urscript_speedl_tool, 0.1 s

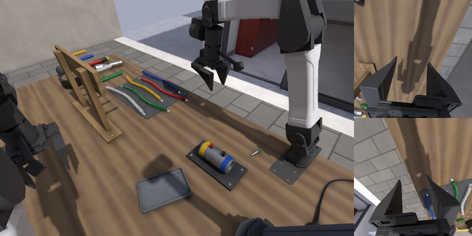R 134 366 590, -2 100 2, -80 0 -60, 62. L -328 372 230, 1 100 1, -78 1 -62, 75. Camera 1285, -4 66 75, 100 6 0

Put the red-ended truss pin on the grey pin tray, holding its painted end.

speedl(in_tool([0.136, 0.106, -0.046, 0.03, -0.29, -0.08]), a=5) # right
rq_move(71) # right
speedl(in_tool([0.000, 0.000, 0.000, 0.00, 0.00, 0.00]), a=5) # left
rq_move(0) # left
